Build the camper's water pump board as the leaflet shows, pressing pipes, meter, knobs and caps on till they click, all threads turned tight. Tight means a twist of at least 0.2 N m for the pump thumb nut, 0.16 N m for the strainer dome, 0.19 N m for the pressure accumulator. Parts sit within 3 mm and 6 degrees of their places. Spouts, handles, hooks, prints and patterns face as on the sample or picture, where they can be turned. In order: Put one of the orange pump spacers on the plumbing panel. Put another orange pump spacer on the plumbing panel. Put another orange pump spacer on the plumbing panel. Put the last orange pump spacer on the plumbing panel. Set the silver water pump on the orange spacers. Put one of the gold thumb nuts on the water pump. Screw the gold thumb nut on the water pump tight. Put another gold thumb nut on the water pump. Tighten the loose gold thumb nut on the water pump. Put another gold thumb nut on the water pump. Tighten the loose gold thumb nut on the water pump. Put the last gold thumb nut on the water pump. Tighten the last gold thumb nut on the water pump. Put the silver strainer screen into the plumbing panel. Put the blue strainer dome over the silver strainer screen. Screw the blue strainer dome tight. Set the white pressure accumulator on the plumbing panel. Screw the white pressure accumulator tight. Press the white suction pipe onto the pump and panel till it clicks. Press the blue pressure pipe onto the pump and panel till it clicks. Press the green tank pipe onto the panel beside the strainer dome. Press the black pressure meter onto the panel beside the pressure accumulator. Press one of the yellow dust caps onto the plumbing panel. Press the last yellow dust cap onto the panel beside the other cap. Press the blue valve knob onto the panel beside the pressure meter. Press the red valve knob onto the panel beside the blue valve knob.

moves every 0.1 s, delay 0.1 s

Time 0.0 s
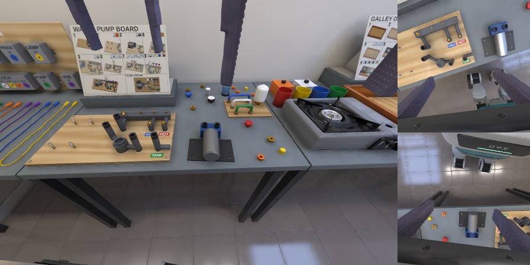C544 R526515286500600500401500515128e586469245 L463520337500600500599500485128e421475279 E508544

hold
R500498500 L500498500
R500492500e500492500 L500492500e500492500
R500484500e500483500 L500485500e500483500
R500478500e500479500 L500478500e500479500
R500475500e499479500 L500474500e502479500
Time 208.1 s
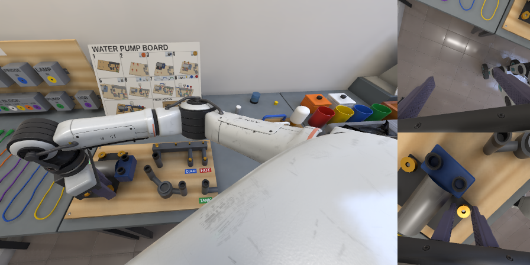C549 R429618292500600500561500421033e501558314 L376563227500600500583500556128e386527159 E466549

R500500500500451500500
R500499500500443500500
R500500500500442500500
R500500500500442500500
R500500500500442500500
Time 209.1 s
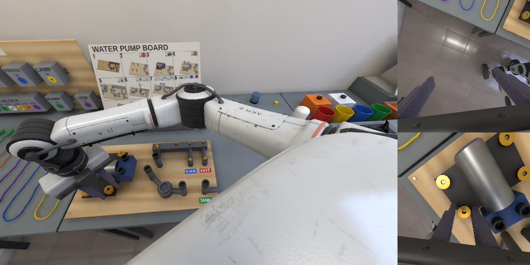C549 R429618292500600500553500585033e500551317 L376563227500600500583500556128e386527159 E466549

R500499500500442501500
R500500499500442500500
R500500500500443500500
R499500500500443500500
R500500500500442500500e500500500
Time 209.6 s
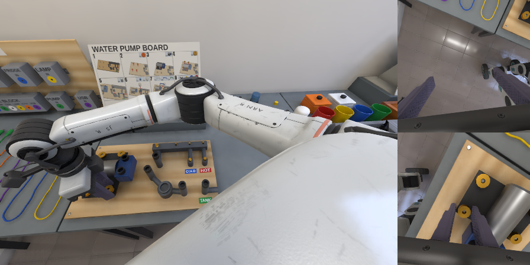C549 R429617292500600500447500585033e500547317 L376563227500600500583500556128e386527159 E466549

R500500500500442500500
R500500500500442500500
R500499500500442500500
R501500500500442500500
R500500500500442500500
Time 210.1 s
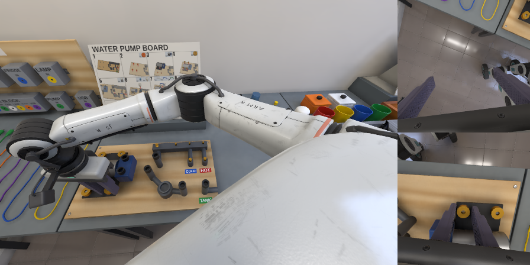C549 R429617292500600500400500490033e500546317 L376563227500600500583500556128e386527159 E466549

R500500500500446500467
R500500500500467500500
R500500501500489499500
hold
R499500500500504500500
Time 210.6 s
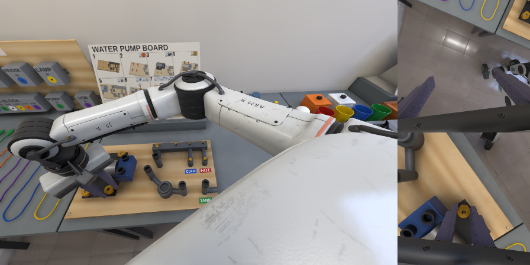C549 R429617292500600500433500425026e500545318 L376563227500600500583500556128e385527159 E466549

R499500500500525500500
R499500500500548500500
R499500500500558500500
R499500500500559500500
R500500500500559500500e499505499
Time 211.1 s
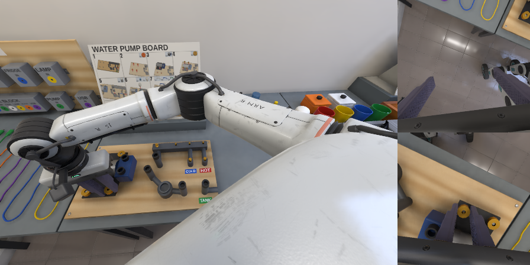C549 R429617292500600500403500476026e500545318 L376563227500600500583500556128e386527159 E466549

R500500500500559500500
R500500500500558500500
R500500500500558500500
R500500500500559499500
R500500500500559499500e500507498
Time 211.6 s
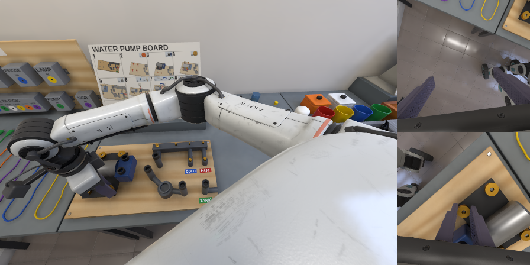C549 R429618292500600500436500577026e500547317 L376563227500600500583500556128e386527159 E466549

R500500500500559500500
R500500500500558500500
R500500499500558500500
R500500499500559500500
R500500499500559500500
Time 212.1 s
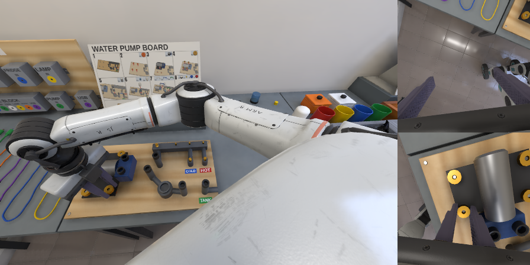C549 R429617292500600500542500591026e500550317 L376563227500600500583500556128e386527159 E466549

R500500499500558500500
R500500499500558500500
R500500499500559500500e501510497
R500500499500559500500
R500500499500558500500
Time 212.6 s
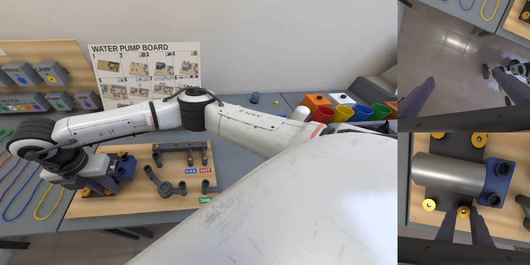C549 R429617292500600500600500501026e500554316 L376563227500600500583500556128e386527159 E466549

R500500499500558500500
R499500499500554500510
R499500499500534500508
hold
hold
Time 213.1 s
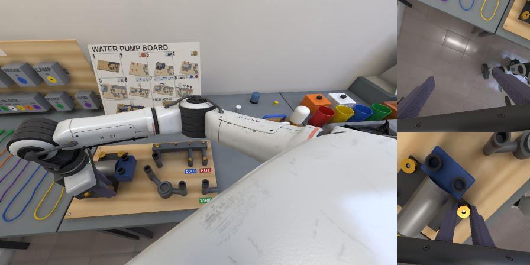C549 R429618292500600500558500418026e500558314 L376563227500600500583500556128e385527159 E466549

R500500500500500500500
hold
hold
hold
hold
R500500500500475500500
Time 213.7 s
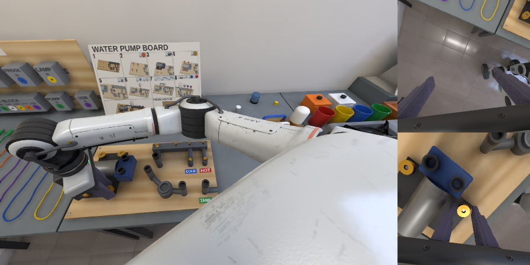C549 R429618292500600500557500418034e500558314 L376563227500600500583500556128e386527159 E466549

R500500500500450500500
R500500501500442500500
R500500501500442500500
R500500500500442500500
R500500500500441500500
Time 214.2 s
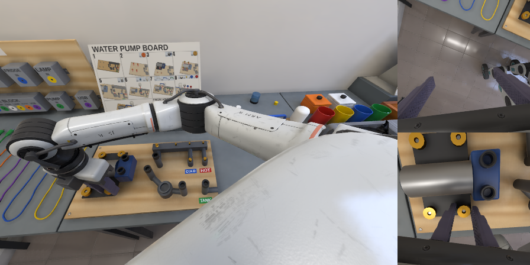C549 R429618292500600500600500497034e500554316 L376563227500600500583500556128e386527159 E466549

R500500500500441500500
R500500500500442500500
R500500500499442500500
R500500500499441500500
R500500500500441501500
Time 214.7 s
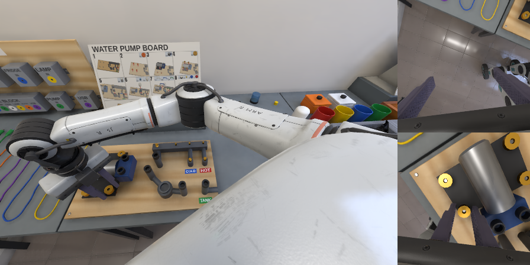C549 R429618292500600500546500589034e500550317 L376563227500600500583500556128e386527159 E466549

R500500500500442501500e500499501
R500500500500442500500
R500500500500441500500
R500499500500441500500
R500500500500442500500
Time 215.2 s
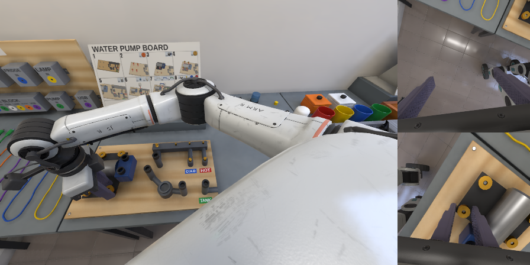C549 R429618292500600500439500580034e500548317 L376563227500600500583500556128e386527159 E466549

R500500500500442500500
R500500500500441500500
R500500500500441500500
R500500500500442500500
R500500500500442500500
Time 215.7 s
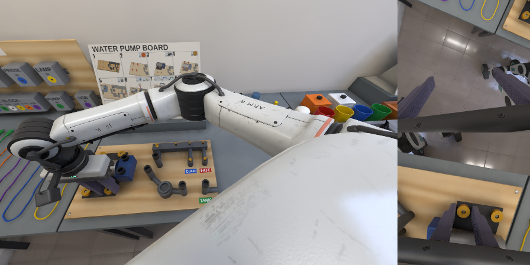C549 R429618292500600500402500480034e500545318 L376563227500600500583500556128e386527159 E466549

R500500500500445500466
R500500500500466500500
R500500500500489500500
hold
hold
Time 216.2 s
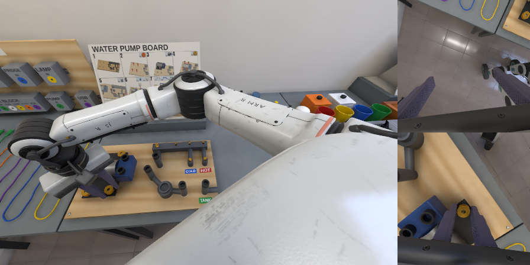C549 R429618292500600500433500425025e500544318 L376563227500600500583500556128e386527159 E466549

hold
R500500499500504500500
R500500499500525500500
R500500499500547500500
R500500499500556500500e500506499
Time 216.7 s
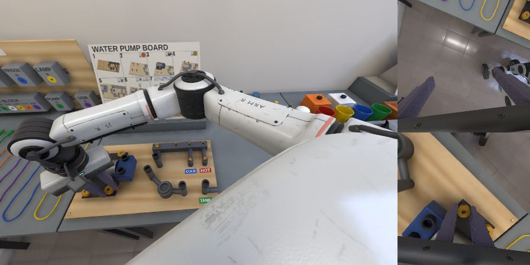C549 R429618292500600500416500446025e500544318 L376563227500600500583500556128e386527159 E466549

R500500499500558500500
R500500499499559500500
R500500499499559500500
R500500500500558500500
R500500500500558500500
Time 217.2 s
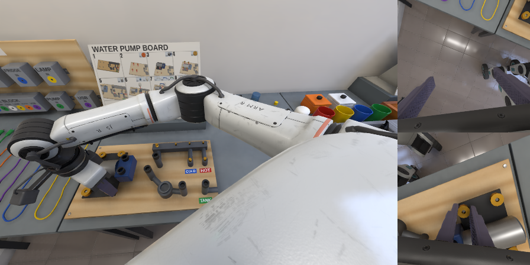C549 R429618292500600500414500552024e500547317 L376563227500600500583500556128e386527159 E466549

R500500500500559500500
R500500500500559500500
R500500500500558500500
R500500500500558500500e501507499
R500500499500559500500
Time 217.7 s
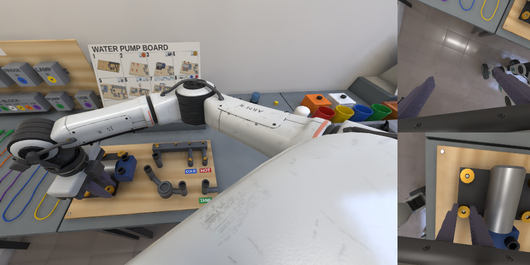C549 R429618292500600500509500600024e500549317 L376563227500600500583500556128e386527159 E466549

R500500499500559500500
R500500499500558500500
R500500499500558500500
R500500499500559500500
R500500499500559500500
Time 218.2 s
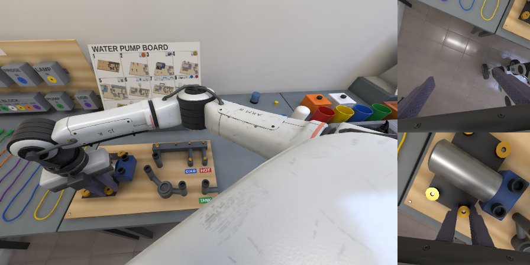C549 R429618292500600500594500534024e500552316 L376563227500600500583500556128e386527159 E466549

R500500499500558500500e501510497
R500500499500558500500
R500500499500558500500
R500500499500554500510
R499500499500534500500
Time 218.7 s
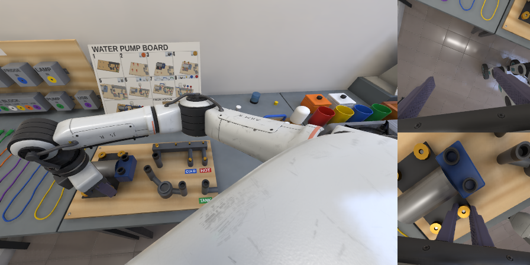C549 R429618292500600500572500431024e501557315 L376563227500600500583500556128e386527159 E466549

hold
R500500500500502500500
R501500501500500500500
hold
R500500500
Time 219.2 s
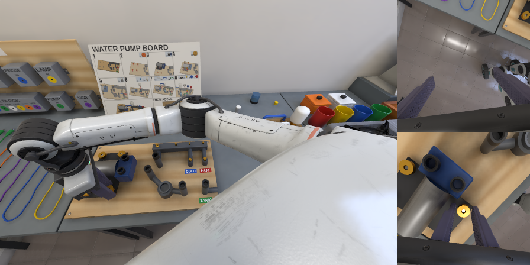C549 R429618292500600500557500418034e501558314 L376563227500600500583500556128e386527159 E466549

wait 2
R500500500500475500500
R500500500500450500500
R500500500500442500500
R499500500500442500500
R500500500500442500500
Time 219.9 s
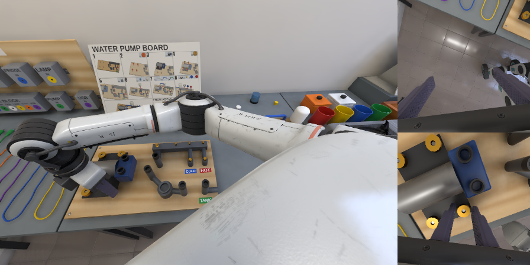C549 R429618292500600500594500465034e500555315 L376563227500600500583500556128e386527159 E466549

R500499500500441501500
R500500500500441500500
R500500500500442500500
R500500500499442500500
R500500500500441500500
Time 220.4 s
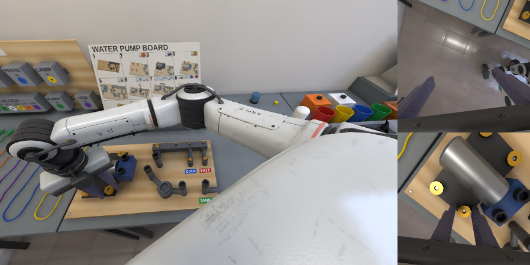C549 R429618292500600500572500569034e500551316 L376563227500600500583500556128e386527159 E466549

R500500500500441500500
R500500500500442500500e501498501
R500500500500442500500
R500500500500441500500
R500500500500441500500
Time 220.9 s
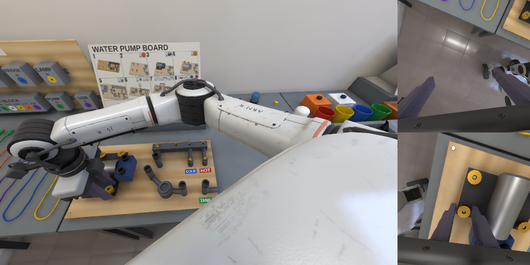C549 R429618292500600500469500595034e500548317 L376563227500600500583500556128e386527159 E466549

R500500500499442500500
R500500500499442500500
R500500501500442500500
R500500500500441500500
R500500499500441500500
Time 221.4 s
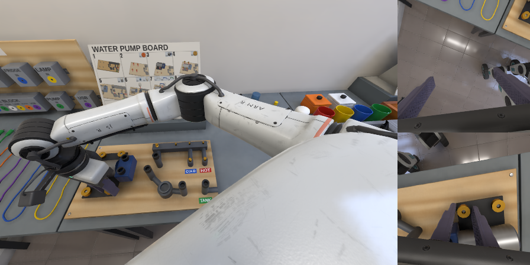C549 R429618292500600500401500513034e500546317 L376563227500600500583500556128e386527159 E466549

R500500500500442500500
R500500500500446500466
R500500500500466500500
hold
hold
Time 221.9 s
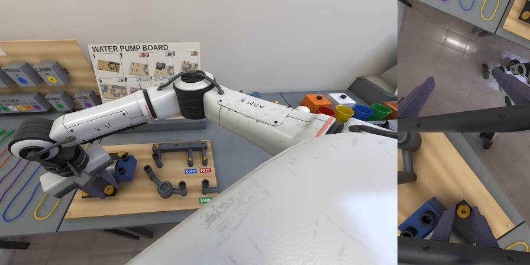C549 R429618292500600500433500426026e500544318 L376563227500600500583500556128e386527159 E466549

R500500500500504500500
R500500500500525500500
R500500500500547500500
R500500500500557500500e501505500
R500500500500559500500
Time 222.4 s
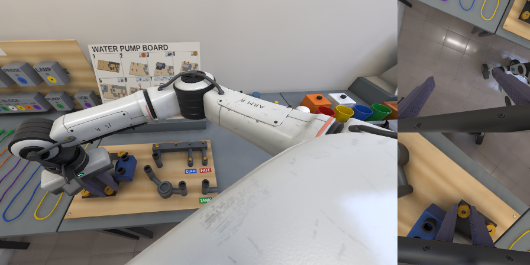C549 R429618292500600500411500455025e500545318 L376563227500600500583500556128e386527159 E466549

R500500500500558500500
R500500500500558500500
R500500500500559500500
R500500500500559500500
R500500500500558500500e501508499
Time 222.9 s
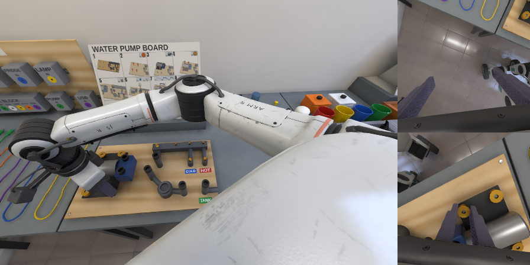C549 R429618292500600500421500561025e500547317 L376563227500600500583500556128e386527159 E466549

R500500500500558500500
R500500500500559500500
R500500499500559500500
R500500499500559500500
R500500499500558500500
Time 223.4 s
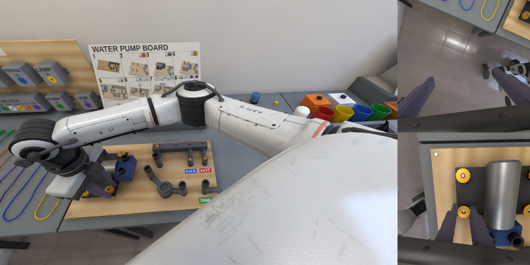C549 R429618292500600500521500598025e500550317 L376563227500600500583500556128e386527159 E466549

R500500499500558500500
R500500499500559500500
R500500499500559500500
R500500499500558500500
R500500499500558500500
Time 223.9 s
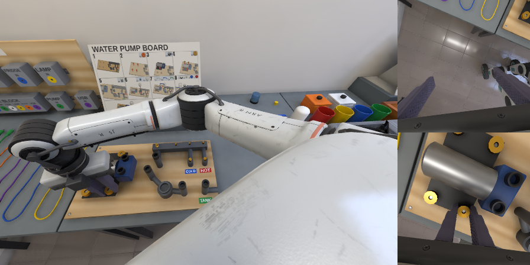C549 R429618292500600500597500523025e500553316 L376563227500600500583500556128e386527159 E466549

R500500499499559500500e500510497
R500500499499559500500
R500500499500554500510
R500500499500533500509
R500500499500512500500
